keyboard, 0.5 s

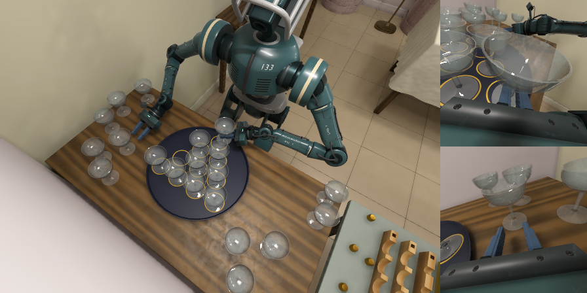R -373 893 594, -62 36 -69, -74 1 67, 38. L 43 877 592, -92 37 15, 17 1 99, 10. Base. Camera 937, 3 86 51, 100 -3 0

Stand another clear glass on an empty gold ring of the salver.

R> a35 f8 s39 L> a18 f17 s8 q1 x4
